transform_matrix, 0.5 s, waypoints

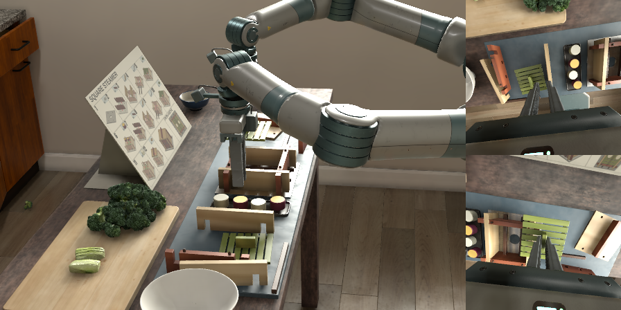R 701 -106 124, 0 0 -100, 0 -100 0, 10. L 643 286 166, 0 0 -100, 1 -100 0, 20. Base. Camera 303 1793 976, 20 -88 -44, -98 -20 -5
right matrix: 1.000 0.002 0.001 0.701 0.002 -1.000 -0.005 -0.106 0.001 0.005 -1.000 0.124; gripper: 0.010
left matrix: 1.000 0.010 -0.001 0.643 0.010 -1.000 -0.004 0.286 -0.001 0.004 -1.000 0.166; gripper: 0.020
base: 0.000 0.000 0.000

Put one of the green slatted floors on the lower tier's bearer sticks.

right matrix: 1.000 0.002 0.000 0.655 0.002 -1.000 0.000 0.001 0.000 0.000 -1.000 0.121; gripper: 0.000
left matrix: 1.000 0.010 0.000 0.643 0.010 -1.000 -0.004 0.286 0.000 0.004 -1.000 0.165
base: 0.000 0.000 -0.001
